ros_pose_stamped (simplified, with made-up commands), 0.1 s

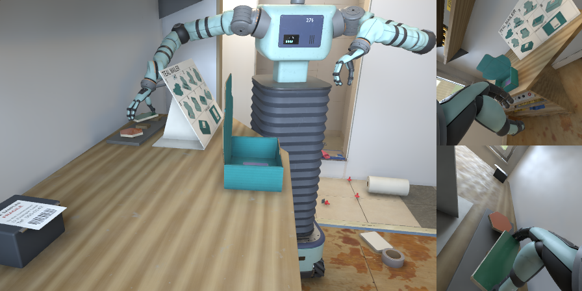R 201 -668 58, 8 3 -100, 73 -68 4, 81, tips 13 -20 98, 18 98 99, 3 98 101. L 408 55 221, 17 0 -98, -33 94 -6, 36, tips 13 -15 105, 18 -64 105, 4 -64 105. Base. Camera 1513 -504 416, -93 10 -35, 10 99 0
right_pose: {position: {x: 0.2011, y: -0.6684, z: 0.0576}, orientation: {x: 0.916, y: 0.398, z: 0.043, w: 0.003}}
right_gripper: {position: 0.0806}
right_thumb: {thumb_x: 0.0130, thumb_y: -0.0198, thumb_z: 0.0981}
right_index: {index_x: 0.0181, index_y: 0.0975, index_z: 0.0991}
right_middle: {middle_x: 0.0032, middle_y: 0.0980, middle_z: 0.1005}
left_pose: {position: {x: 0.4077, y: 0.0547, z: 0.2207}, orientation: {x: -0.172, y: 0.981, z: -0.014, w: 0.086}}
left_gripper: {position: 0.0362}
left_thumb: {thumb_x: 0.0129, thumb_y: -0.0150, thumb_z: 0.1048}
left_index: {index_x: 0.0183, index_y: -0.0641, index_z: 0.1052}
left_middle: {middle_x: 0.0039, middle_y: -0.0635, middle_z: 0.1052}
base: {forward: 0.0000, left: 0.0000, turn_left: 0.000}

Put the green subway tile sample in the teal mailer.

right_pose: {position: {x: 0.2048, y: -0.6706, z: 0.0629}, orientation: {x: 0.916, y: 0.398, z: 0.043, w: 0.003}}
right_thumb: {thumb_x: 0.0131, thumb_y: 0.0051, thumb_z: 0.1047}
right_index: {index_x: 0.0176, index_y: 0.0768, index_z: 0.1049}
right_middle: {middle_x: 0.0032, middle_y: 0.0863, middle_z: 0.1034}
left_pose: {position: {x: 0.4077, y: 0.0545, z: 0.2207}, orientation: {x: -0.172, y: 0.981, z: -0.013, w: 0.086}}
left_thumb: {thumb_x: 0.0128, thumb_y: -0.0143, thumb_z: 0.1048}
left_index: {index_x: 0.0182, index_y: -0.0643, index_z: 0.1056}
left_middle: {middle_x: 0.0039, middle_y: -0.0636, middle_z: 0.1052}
base: {forward: 0.0001, left: 0.0001, turn_left: 0.000}
